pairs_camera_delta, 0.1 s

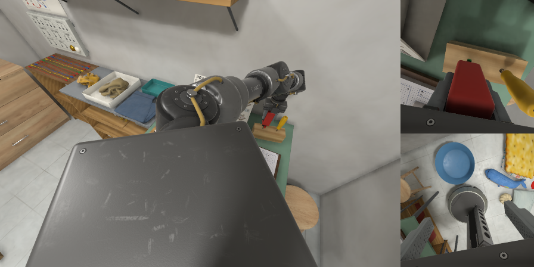R 325 504 -41, 0 61 79, -50 68 -53, 110. L 402 -93 899, 0 61 80, 97 21 -16, 42. Base. Head 80 52. Camera 821, 0 -61 -79

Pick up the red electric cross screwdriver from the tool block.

R: position x=+0 y=+0 z=+0 | L: position x=+0 y=+0 z=+0 rotation rx=+0.0 ry=+0.0 rz=+0.0 grip=-10 | base forward=+0 left=+0 turn_left=+0.0
